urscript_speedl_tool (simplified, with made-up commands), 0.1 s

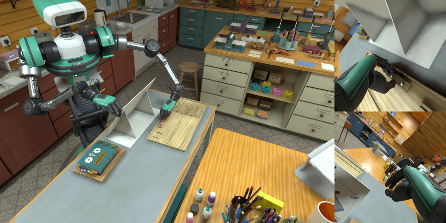R -245 688 862, 39 91 -13, 88 -41 -25, 4, tips 15 37 124, 23 56 126, 6 56 126, -10 40 66, -21 39 60. L 4 951 1175, 2 100 0, 80 -1 59, 18, tips 13 -31 123, 24 -65 125, 6 -64 124, -10 -43 56, -22 -42 51. Base. Camera 977, 1 61 79, 100 -1 0

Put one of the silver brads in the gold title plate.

right: speedl(in_tool([0.000, 0.000, 0.000, 0.00, 0.00, 0.00]), a=5)
right: rq_move(245)
right: set_thumb([0.000, 0.000, 0.000])
right: set_index([0.000, 0.000, 0.000])
right: set_middle([0.000, 0.000, 0.000])
right: set_ring([0.000, 0.000, 0.000])
right: set_little([0.000, 0.000, 0.000])
left: speedl(in_tool([0.000, 0.000, 0.000, 0.00, 0.00, 0.00]), a=5)
left: rq_move(247)
left: set_thumb([0.000, 0.000, 0.000])
left: set_index([0.000, 0.000, 0.000])
left: set_middle([0.000, 0.000, 0.000])
left: set_ring([0.000, 0.000, 0.000])
left: set_little([0.000, 0.000, 0.000])
set_base([0.000, 0.000, 0.00])
